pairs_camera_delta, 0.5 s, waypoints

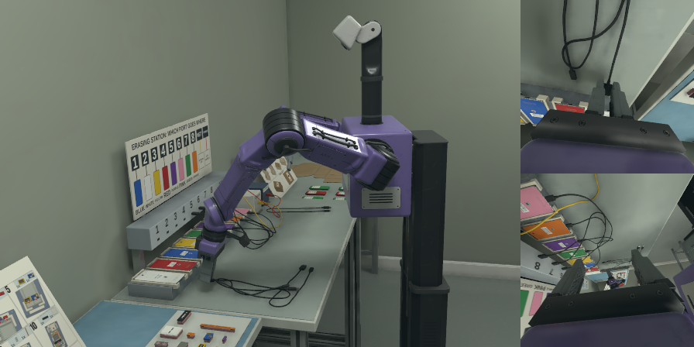R 62 -25 1958, -13 94 -33, 96 2 -29, 84. L -153 294 1488, -18 94 30, -25 25 -93, 15. Base. Camera 691, -5 -97 -24

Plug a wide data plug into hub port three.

R: position x=+1 y=+0 z=+0 rotation rx=+0.0 ry=+0.0 rz=+0.1 | L: position x=+93 y=-173 z=-65 rotation rx=+3.7 ry=-1.6 rz=+9.9 grip=-15 | base forward=+0 left=+0 turn_left=+0.0
